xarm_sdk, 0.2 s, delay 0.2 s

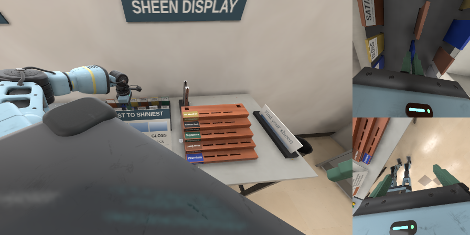R 317 -235 344, 0 0 -100, 1 -100 0, 110. L 380 592 77, -1 0 -100, -79 -61 0, 6. Base. Head 33 47. Camera 83 44 588, 57 38 -73, 55 -83 0
right.set_servo_cartesian([317.5, -235.3, 344.3, -179.8, 0.0, 0.5])
right.set_gripper_position(850)
left.set_servo_cartesian([379.5, 592.1, 76.6, 179.9, 0.4, -52.2])
left.set_gripper_position(43)
base.move(0.0, 0.0, 0.0)
head.move(33.5, 47.2)

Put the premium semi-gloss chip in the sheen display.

right.set_servo_cartesian([317.3, -235.3, 344.3, -179.8, 0.0, 0.5])
left.set_servo_cartesian([379.2, 592.1, 89.7, 180.0, 0.3, -52.2])
left.set_gripper_position(0)
